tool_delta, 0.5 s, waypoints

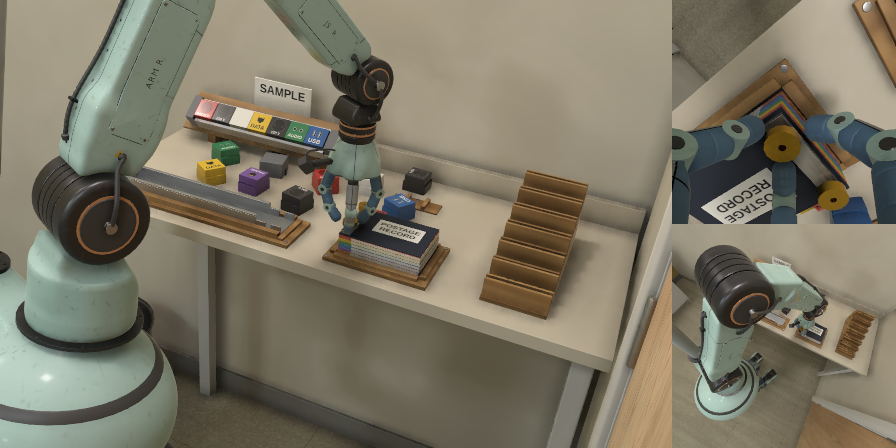R 68 624 1122, 0 100 0, 3 0 100, 32, tips 0 -24 146, 21 13 147, -21 12 147. Base. Camera 698, 4 49 87, 100 -7 0

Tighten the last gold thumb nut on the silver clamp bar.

R499501500500500363499t500501500i500501499m500500500 B500500500
